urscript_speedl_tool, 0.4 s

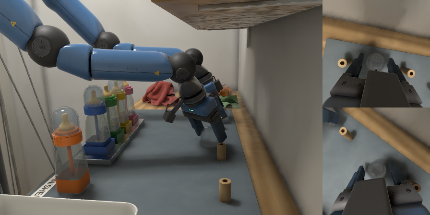R 129 264 736, 37 88 29, 61 0 -79, 72. L 211 265 960, 46 88 -8, -17 0 -98, 72. Base. Camera 306, -1 24 97, 100 5 0

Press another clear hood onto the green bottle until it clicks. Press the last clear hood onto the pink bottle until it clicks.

speedl(in_tool([-0.003, 0.001, 0.012, 0.00, 0.00, 0.00]), a=5) # right
rq_move(120) # right
speedl(in_tool([-0.001, 0.000, 0.011, 0.00, 0.00, 0.00]), a=5) # left
rq_move(120) # left
set_base([0.000, 0.000, 0.000])
